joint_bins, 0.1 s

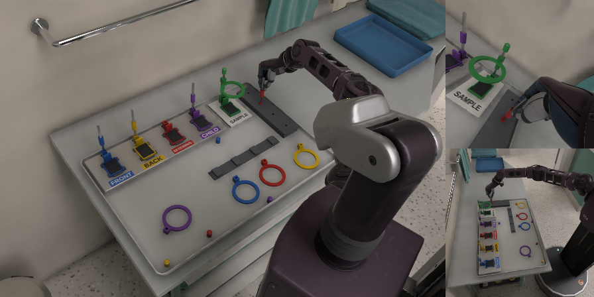R joints 49 70 -50 45 100 -48 -20, 490 -588 856, 3 14 -99, 96 -27 0, 0, tips 12 32 105, 14 46 106, 6 36 60, -8 33 53, -18 33 48. Torso joints 634. Base. Camera 49 306 1684, 35 -55 -76, -80 -60 7

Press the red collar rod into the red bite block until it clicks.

129 130 128 132 126 127 132 0 128 128 128 128 128 128 128 128 128 128 128 128 128 128 128 128 128 128 128
